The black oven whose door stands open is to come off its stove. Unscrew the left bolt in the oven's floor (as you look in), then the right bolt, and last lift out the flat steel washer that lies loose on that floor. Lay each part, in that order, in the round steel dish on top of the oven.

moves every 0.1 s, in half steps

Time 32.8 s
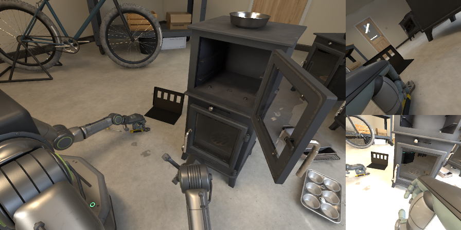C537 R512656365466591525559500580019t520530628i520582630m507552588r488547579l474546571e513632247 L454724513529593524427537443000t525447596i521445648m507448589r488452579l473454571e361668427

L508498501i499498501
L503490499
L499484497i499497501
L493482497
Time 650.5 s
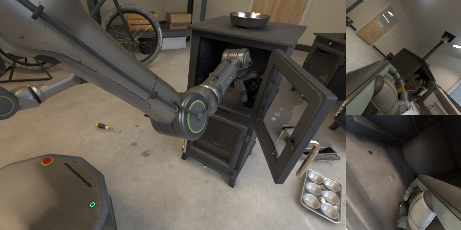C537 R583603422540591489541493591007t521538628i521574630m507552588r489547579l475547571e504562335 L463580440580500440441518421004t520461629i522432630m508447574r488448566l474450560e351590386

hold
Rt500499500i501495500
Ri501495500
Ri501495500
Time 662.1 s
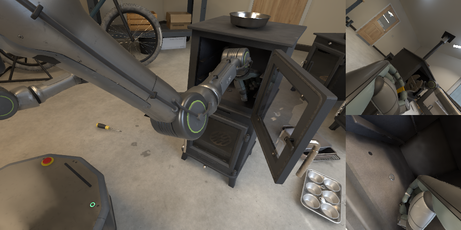C537 R583602423540591489541493591002t521540628i522567630m508553587r488549578l475548571e504562335 L463580439580500440441518421004t520461628i522432631m508447574r488448566l474450560e351590386

Rt497509496i502491495
Rt497510496i503491495
Rt497510496
Rt497511496i503490496
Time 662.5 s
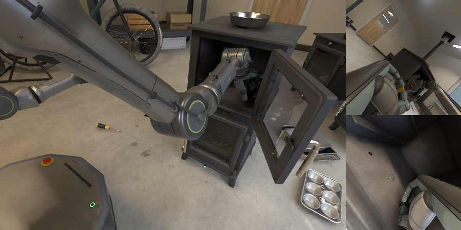C537 R583602423540591489541493591001t519541628i525567630m508553587r488549578l475548571e504562335 L463580439580500440441518421004t520461628i522432631m508447574r488448566l474450560e351590386

Rt497511496
Rt498512496i501490496
Ri499491496
Rt495502499i503500500
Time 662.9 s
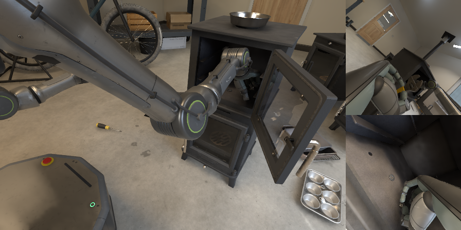C537 R583602423540591489541493591000t514542629i529564630m508553587r488549578l475548571e504562335 L463580440580500440441518421004t520461628i522432631m508447574r488448566l474450560e351590386

Rt494499499i504503500
Rt496498499i503504500
Rt502496500i499506501
Rt508496500i494506501
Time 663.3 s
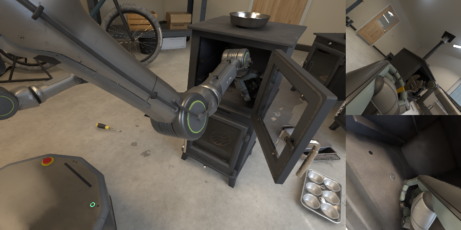C537 R583603422540591489541493591003t511540628i531569630m508553587r488549578l475548571e504562335 L463580440580500440441517421004t520461628i522432631m508447574r488448566l474450560e351590386

Rt511497499i490504500
Rt509498499i492501500
Rt505502499i496497499
Rt502507499i500492498
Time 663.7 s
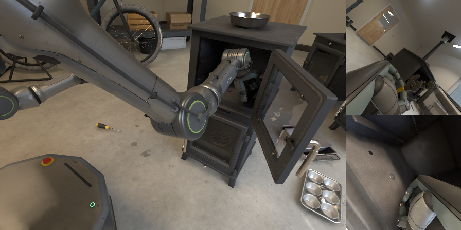C537 R583603422540591489541493591005t521539627i522570629m508553587r488549578l475548571e504562335 L463580440580500440441518421004t520461628i522432631m508447574r488448566l474450560e351590386

Rt501511498i501489497
Rt499510498i502490497
Rt499508497
Rt498508496 Lt504476486
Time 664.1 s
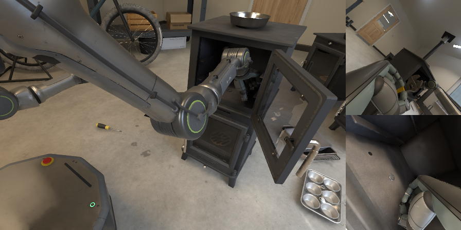C537 R583602423540591489541493591001t521541628i523567630m508553587r488549578l475548571e504562335 L463580439580500440441518421004t520461628i522432631m508447574r488448566l474450560e351590386

Rt498509496
Rt497509496i502491495
Rt497510496
Rt497511497i503491496
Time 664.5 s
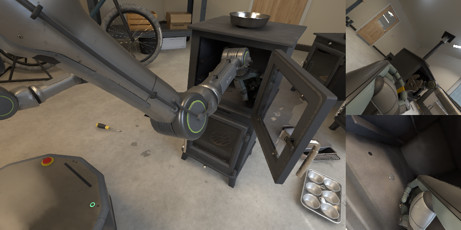C537 R583602423540591489541493591000t517542627i525566630m508553587r488549578l475548571e504562335 L463580439580500440441518421004t520461629i522432631m508447574r488448566l474450560e351590386

Rt498511497i502491496
Ri500491496
Rt496502499i502499500
Rt495499499i503502500
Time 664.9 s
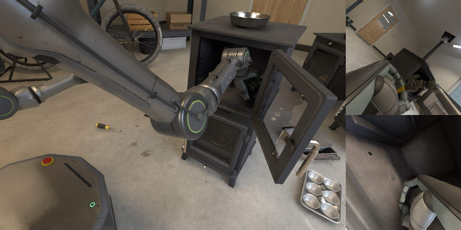C537 R583602423540591489541493591000t512543628i530564629m508553587r488549578l475548571e504562335 L463580440580500440441518421004t520461629i522432631m508447574r488448566l474450560e351590386

Rt495498499i504503500
Rt499496500i501505501
Rt506496500i496507501
Rt511496500i491505501
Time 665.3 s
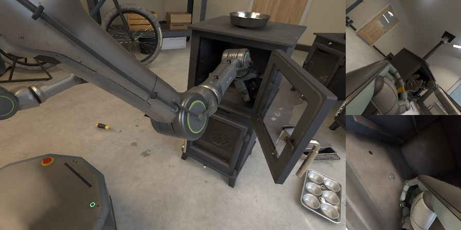C537 R583603422540591489541493591005t513539627i529570630m508553587r488549578l475548571e504562335 L463580440580500440441518421004t520461629i522432631m508447574r488448566l474450560e351590386

Rt511497500i491503500
Rt507500500i495499500
Rt503505498i499494498
Rt501510497i501490497
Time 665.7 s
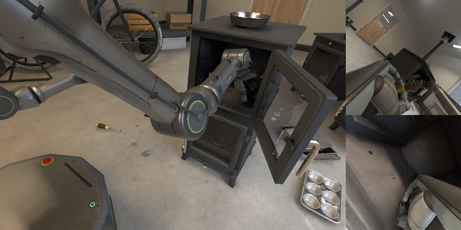C537 R583603422540591489541493591005t522538627i522569629m508553587r488549578l475548571e504562335 L463580440580500440441518421004t520461629i522432631m508447574r488448566l474450560e351590386

Rt498510497i501490497
Ri501490496
Rt498511496
Ri503490495
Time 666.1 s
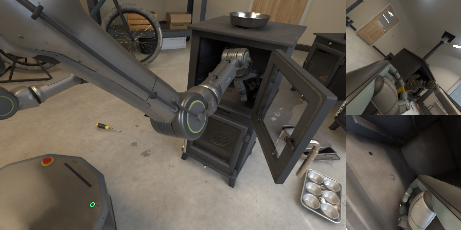C537 R583602423540591489541493591004t520539629i522568630m508553587r488549578l475548571e504562335 L463580440580500440441518421004t520461629i522432631m508447574r488448566l474450560e351590386

Rt498512495
Rt497512495i503490495
Rt498513495i502490496
Rt498512496
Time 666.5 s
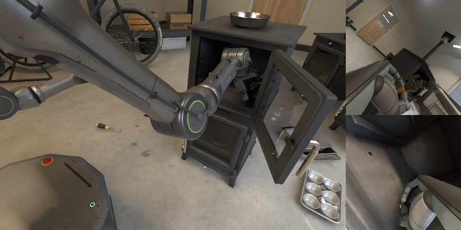C537 R583602423540591489541493591001t516541628i527566630m508553587r488549578l475548571e504562335 L463580439580500440441518421004t520461629i522432631m508447574r488448566l474450560e351590386

Ri500490496
Rt496503499i502498500
Rt496501499i504501500
Rt495499499i504503500
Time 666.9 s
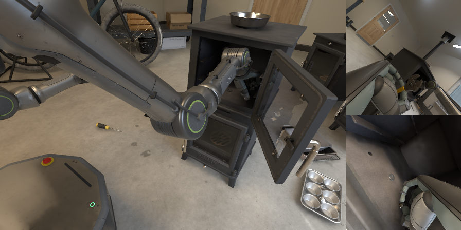C537 R583602423540591489541493591000t511543628i530564629m508553587r488549578l475548571e504562335 L463580440580500440441518421004t520461629i522432631m508447574r488448566l474450560e351590386

Rt498497499i503504500
Rt503496500i498506501
Rt509496500i493505501
Rt511497500i489504500
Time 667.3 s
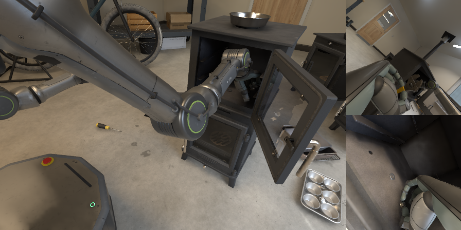C537 R583603422540591489541493591006t515538627i527571630m508553587r488549578l475548571e504562335 L463580440580500440441518421004t520461629i522432631m508447574r488448566l474450560e351590386

Rt509499500i493501500
Rt504503499i497496499
Rt502508498i501491498
Rt501510497i502489497
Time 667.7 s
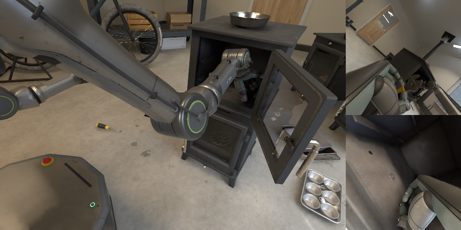C537 R583602422540591489541493591004t522539628i522569630m508553587r488549578l475548571e504562335 L463580439580500440441518421004t520461629i522432631m508447574r488448566l474450560e351590386

Rt499510497
Rt498510496i501490495
Rt497511496i501490495
Ri502490495
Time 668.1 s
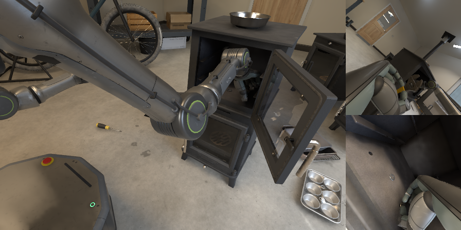C537 R583602423540591489541493591004t519539629i522568630m508553587r488549578l475548571e504562335 L463580440580500440441518421004t520461629i522432631m508447574r488448566l474450560e351590386

Rt498512495i504490495
Rt498513495
Rt499513495i502490496
Rt499514495i500490497
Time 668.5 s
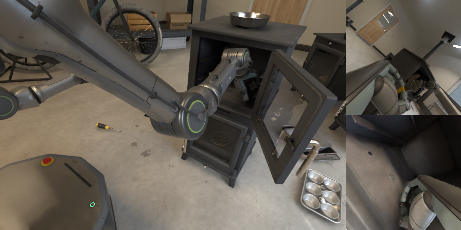C537 R583602423540591489541493591002t515539630i528565629m508553587r488549578l475548571e504562335 L463580439580500440441518421004t520461629i522432631m508447574r488448566l474450560e351590386

hold
Rt496504497i502499500
Rt495502497i504502500
Rt496501497i504503500
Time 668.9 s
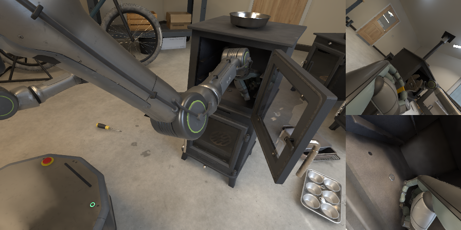C537 R583602423540591489541493591000t510542628i531564628m508553587r488549578l475548571e504562335 L463580440580500440441518421004t520461629i522432631m508447574r488448566l474450560e351590386

Rt500497499i500506501
Rt507496500i495507502
Rt511496500i490505501
Rt510497500i491503500
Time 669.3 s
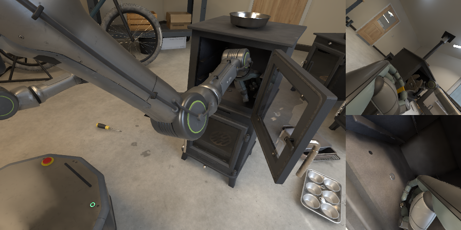C537 R583603422540591489541493591007t518538627i525572630m508553587r488549578l475548571e504562335 L463580440580500440441518421004t520461629i522432631m508447574r488448566l474450560e351590386

Rt506501499i495498499
Rt502506498i499492498
Rt501511497i502489497
Rt499510498i502490497
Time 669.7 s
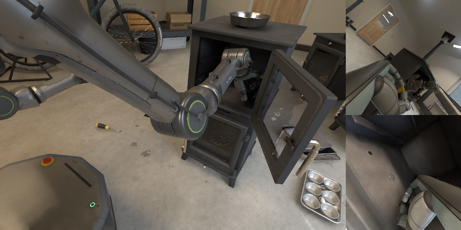C537 R583602423540591489541493591002t522540627i522568630m508553587r488549578l475548571e504562335 L463580439580500440441518421004t520461629i522432631m508447574r488448566l474450560e351590386

Rt499508498
Rt498508497
Rt498509496i502492496
Rt497509496
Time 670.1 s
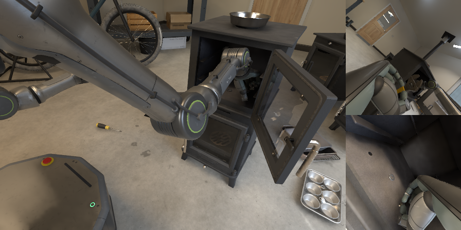C537 R583602423540591489541493591001t520541628i524566630m508553587r488549578l475548571e504562335 L463580439580500440441518421004t520461629i522432631m508447574r488448566l474450560e351590386

Rt497510496i503491496
Rt497511496 Lt505476486
Ri501491496
Rt499511497i499491496
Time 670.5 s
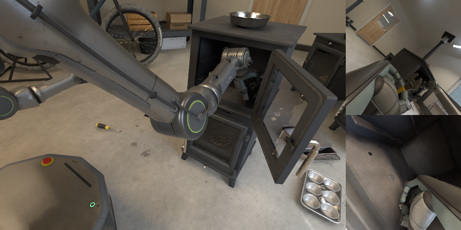C537 R583602423540591489541493591000t515542628i528565630m508553587r488549578l475548571e504562335 L463580439580500440441518421004t522462629i522433630m508447574r488448566l474450560e351590386

Rt496502500i502499500
Rt495500499i504502500
Rt495498499i504503500
Rt499497500i502505501
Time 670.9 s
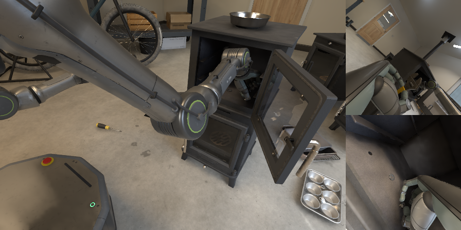C537 R583602423540591489541493591000t509542627i532566629m508553587r488549578l475548571e504562335 L463580440580500440441518421004t522462629i522433630m508447574r488448566l474450560e351590386

Rt504496500i497506501
Rt510496500i492505501
Rt511497500i490503500
Rt508499500i494500500
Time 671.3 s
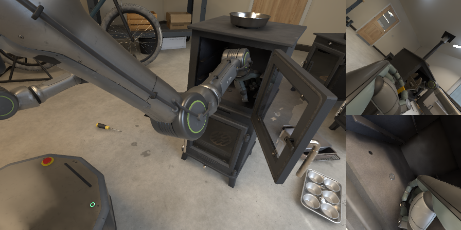C537 R583603422540591489541493591007t520537627i523571630m508553587r488549578l475548571e504562335 L463580440580500440441518421004t522462629i522433630m508447574r488448566l474450560e351590386

Rt504504499i498495499
Rt501509497i501490497
Rt500511497i501489497
Rt498510497i501490496
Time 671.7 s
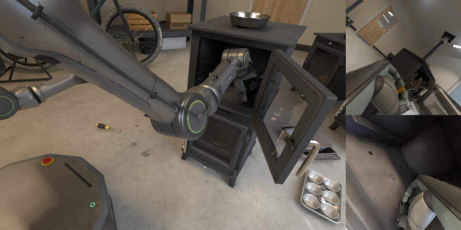C537 R583602423540591489541493591004t521538628i522568631m508553587r488549578l475548571e504562335 L463580439580500440441518421004t522462629i522433630m508447574r488448566l474450560e351590386

Rt498511496
Rt498511495i503490494
Rt498512495i503490495
Rt497512495i503489495
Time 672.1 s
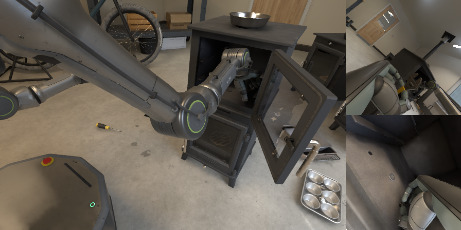C537 R583602423540591489541493591004t518539629i524568630m508553587r488549578l475548571e504562335 L463580440580500440441518421004t522462629i522433630m508447574r488448566l474450560e351590386

Rt497513495i502489495
hold
Rt500514494i501490496
Rt501514494
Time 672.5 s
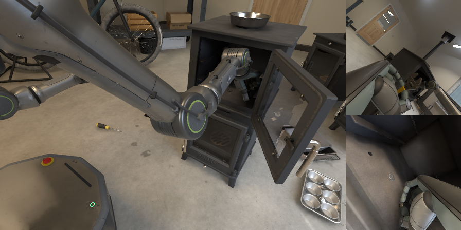C537 R583602423540591489541493591001t513540630i529564629m508553587r488549578l475548571e504562335 L463580440580500440441518421004t522462629i522433630m508447574r488448566l474450560e351590386

Rt496504498i503500501
Rt495501498i503503501
Rt497498499i503504501
Rt502496499i499506501
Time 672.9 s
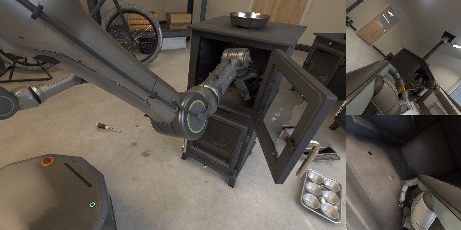C537 R583602423540591489541493591000t509541628i532566629m508553587r488549578l475548571e504562335 L463580439580500440441518421004t522462629i522433630m508447574r488448566l474450560e351590386

Rt508496499i494507501
Rt511496500i490505500 Lt502476486
Rt509498500i492502500
Rt505502499i496497499
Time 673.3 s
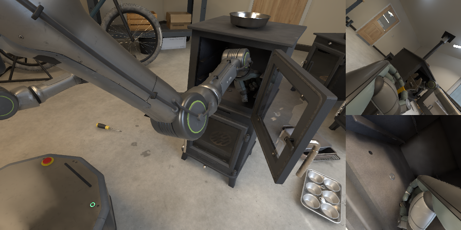C537 R583603422540591489541493591007t521537627i522572630m508553587r488549578l475548571e504562335 L463580439580500440441518421004t521462629i522433630m508447574r488448566l474450560e351590386

Rt502507498i500492498
Rt501511497i502489497
Rt499510498i502490497
hold
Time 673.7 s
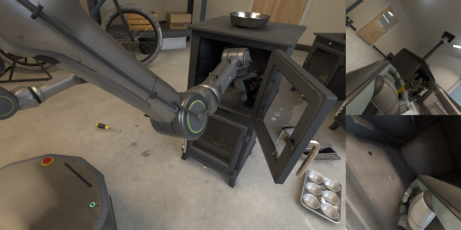C537 R583602423540591489541493591002t521541628i523567630m508553587r488549578l475548571e504562335 L463580439580500440441518421004t521462629i522433630m508447574r488448566l474450560e351590386

Rt498509497
Rt497509497i502491496
Rt497510496
Rt497510496i503491496
Rt497511496i502491496
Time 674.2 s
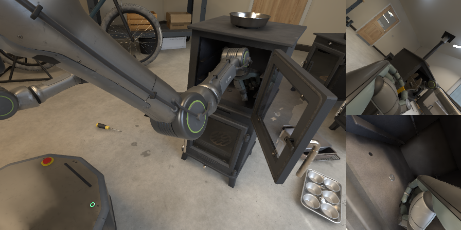C537 R582602423540591489541493591001t519541628i525566630m508553587r488549578l475548571e504562335 L463580440580500440441518421004t521462629i522433630m508447574r488448566l474450560e351590386

Ri501491496
Rt498511496i499491496
Rt496502500i503499500
Rt494500500i504502500
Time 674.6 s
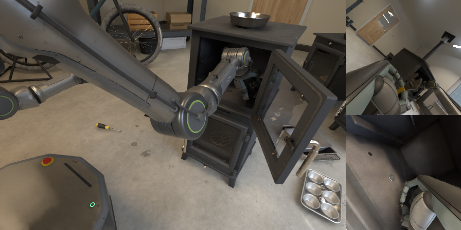C537 R583602423540591489541493591000t513542628i529563630m508553587r488549578l475548571e504562335 L463580439580500440441518421004t521462629i522433630m508447574r488448566l474450560e351590386

Rt495499499i504504500
Rt499496500i501506501
Rt506496500i496507502
Rt511496500i491505500
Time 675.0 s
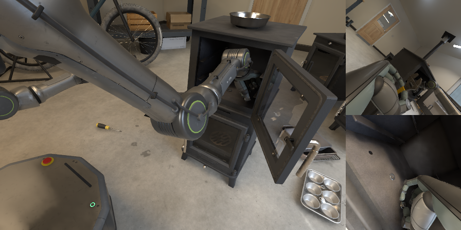C537 R583603422540591489541493591004t511539628i531569630m508553587r488549578l475548571e504562335 L463580440580500440441517421004t521462629i522433630m508447574r488448566l474450560e351590386

Rt511497500i491503500
Rt507500499i495499499
Rt503505498i499493498
Rt501510497i501489497
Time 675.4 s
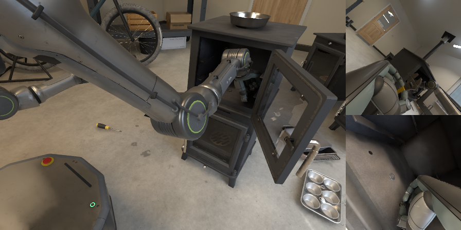C537 R583603422540591489541493591005t522538627i522569629m508553587r488549578l475548571e504562335 L463580440580500440441518421004t521462629i522433630m508447574r488448566l474450560e351590386

Rt498510497i501490497
hold
Rt498511496i502490495
hold
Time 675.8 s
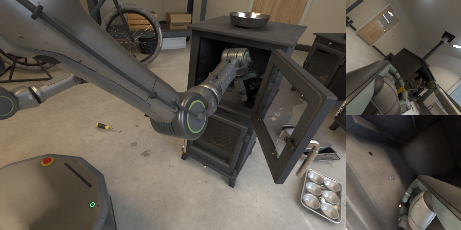C537 R583602423540591489541493591004t520539628i522569631m508553587r488549578l475548571e504562335 L463580440580500440441518421004t521462629i522433630m508447574r488448566l474450560e351590386

Rt498511496i503490495
Rt497512495i503489495
Rt498513495i503489495
Rt499513495
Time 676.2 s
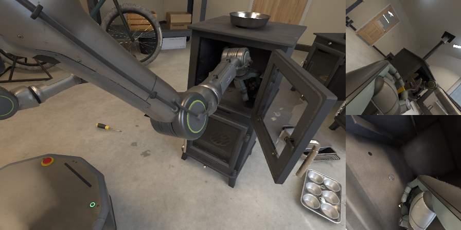C537 R583602423540591489541493591001t516541628i527566630m508553587r488549578l475548571e504562335 L463580439580500440441518421004t521462629i522433630m508447574r488448566l474450560e351590386

Rt500512496i500490496
Rt502510497i499492497
Rt500507497i500495498
Rt497501499i502501500
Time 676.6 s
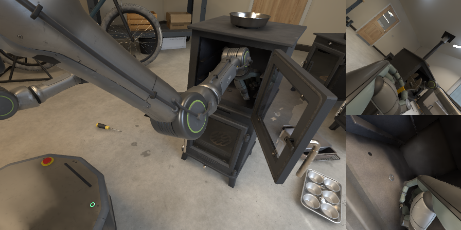C537 R583602423540591489541493591000t513542628i530563629m508553587r488549578l475548571e504562335 L463580439580500440441518421004t521462629i522433630m508447574r488448566l474450560e351590386

Rt495499499i503504500
Rt497497500i501505501
Rt503496500i498507502
Rt508496500i493506501
